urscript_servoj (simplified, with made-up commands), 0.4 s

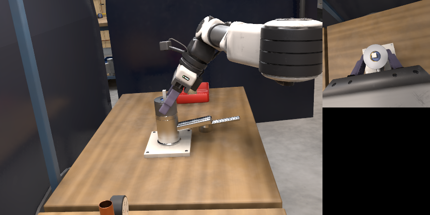R joints -50 96 90 125 -59 -80 98, 756 -81 118, 59 2 -80, 5 -100 0, 57. Torso joints 656. Base. Camera 598 829 431, 17 -93 -33, -98 -15 -10
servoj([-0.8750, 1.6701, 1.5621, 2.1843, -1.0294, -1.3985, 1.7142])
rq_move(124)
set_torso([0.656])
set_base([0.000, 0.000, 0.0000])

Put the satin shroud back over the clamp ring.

servoj([-0.8746, 1.6687, 1.5611, 2.1800, -1.0382, -1.3978, 1.7191])
rq_move(101)
